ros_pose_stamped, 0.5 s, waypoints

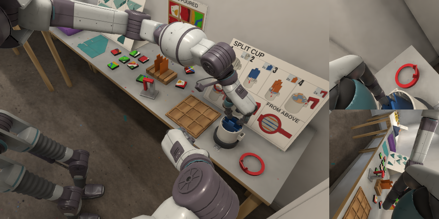R 620 -151 235, 50 51 -70, -66 75 8, 25, tips 21 26 153, 22 90 155, 9 55 93. L 816 15 132, 13 13 -98, -72 69 -1, 10, tips 21 -35 153, 24 -74 155, 9 -56 79. Base. Camera 526 -451 746, 3 65 -76, 100 -5 0
right_pose: {position: {x: 0.6199, y: -0.1512, z: 0.2346}, orientation: {x: -0.310, y: 0.869, z: 0.168, w: 0.346}}
right_gripper: {position: 0.0254}
right_thumb: {thumb_x: 0.0214, thumb_y: 0.0263, thumb_z: 0.1534}
right_index: {index_x: 0.0222, index_y: 0.0897, index_z: 0.1553}
right_middle: {middle_x: 0.0088, middle_y: 0.0545, middle_z: 0.0926}
left_pose: {position: {x: 0.8162, y: 0.0145, z: 0.1321}, orientation: {x: -0.392, y: 0.915, z: 0.033, w: 0.085}}
left_gripper: {position: 0.0099}
left_thumb: {thumb_x: 0.0213, thumb_y: -0.0346, thumb_z: 0.1530}
left_index: {index_x: 0.0238, index_y: -0.0739, index_z: 0.1552}
left_middle: {middle_x: 0.0089, middle_y: -0.0560, middle_z: 0.0787}
base: {forward: 0.0000, left: 0.0000, turn_left: 0.000}

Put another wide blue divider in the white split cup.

right_pose: {position: {x: 0.6199, y: -0.1513, z: 0.2350}, orientation: {x: -0.308, y: 0.868, z: 0.170, w: 0.349}}
right_thumb: {thumb_x: 0.0220, thumb_y: 0.0270, thumb_z: 0.1534}
right_index: {index_x: 0.0222, index_y: 0.0896, index_z: 0.1553}
right_middle: {middle_x: 0.0088, middle_y: 0.0546, middle_z: 0.0927}
left_pose: {position: {x: 0.8156, y: 0.0142, z: 0.1238}, orientation: {x: -0.388, y: 0.917, z: 0.029, w: 0.083}}
left_gripper: {position: 0.0000}
left_thumb: {thumb_x: 0.0217, thumb_y: -0.0350, thumb_z: 0.1525}
left_index: {index_x: 0.0238, index_y: -0.0729, index_z: 0.1547}
left_middle: {middle_x: 0.0089, middle_y: -0.0560, middle_z: 0.0785}
base: {forward: -0.0001, left: -0.0002, turn_left: 0.000}
